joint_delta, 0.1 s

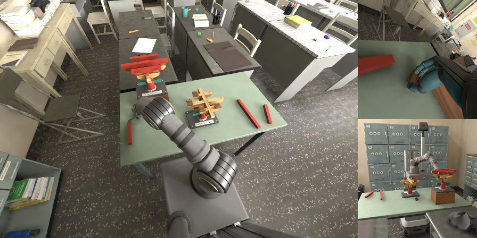R joints -36 61 -10 79 26 4 -13, 566 283 24, 0 0 -100, 92 38 0, 28, tips 14 20 105, 18 60 106, 3 60 105. Torso joints 584. Base. Head -15 57. Camera 8 141 763, 53 -14 -84, -26 -97 0

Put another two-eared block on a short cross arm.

R434448419550527526558486t500510498i500494499m500496499 B500500500
